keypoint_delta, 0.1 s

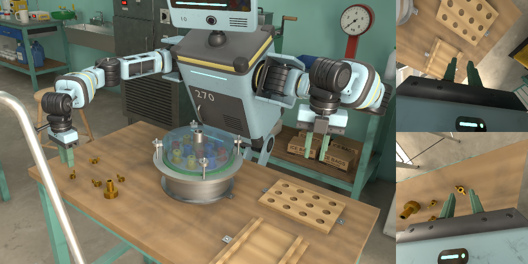R -434 604 1015, 0 100 0, -75 0 66, 33. L 303 429 772, -1 100 0, 95 1 -32, 25. Base. Camera 1522, 1 43 90, 100 -1 0

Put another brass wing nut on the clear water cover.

R504511501502500504497500497 L500500500 B500500500
